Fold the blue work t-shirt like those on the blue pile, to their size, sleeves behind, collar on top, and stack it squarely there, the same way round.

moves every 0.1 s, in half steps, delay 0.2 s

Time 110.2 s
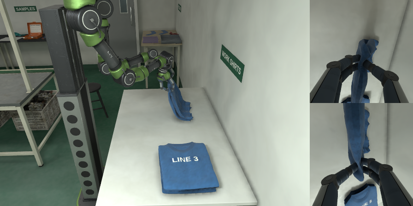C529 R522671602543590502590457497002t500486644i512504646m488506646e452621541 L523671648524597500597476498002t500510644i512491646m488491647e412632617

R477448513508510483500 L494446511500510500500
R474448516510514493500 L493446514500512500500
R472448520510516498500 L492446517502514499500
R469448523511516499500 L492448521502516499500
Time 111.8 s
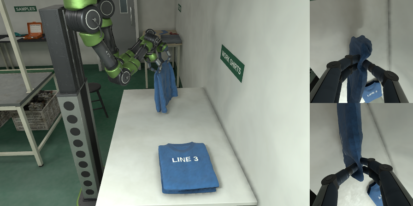C529 R501643621544590504584461462002t500486644i512504646m488506646e446621547 L517643664524597491592475469002t500510644i512491646m488491647e426632627

R462486537508508527500 L478488530497514499500
R462490537508508527500 L479490532497514497500
R464492536507508525500 L478492530497514493500
R464494536504508522500 L478494530495512489500
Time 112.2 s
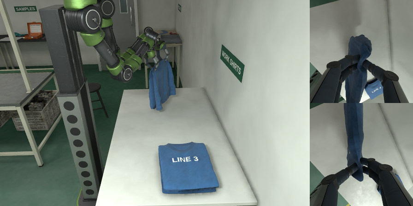C529 R495641628529595507587476457002t500486644i512504646m488505646e448618551 L514641669523596487588473462002t500510644i512491646m488491647e429631630

R466494536501508522500 L476496529496510486500
R466496536500508520500 L476496529494508483500
R465498534498508521500 L476498529493508481500
R465496534498508521500 L476496529493508481500
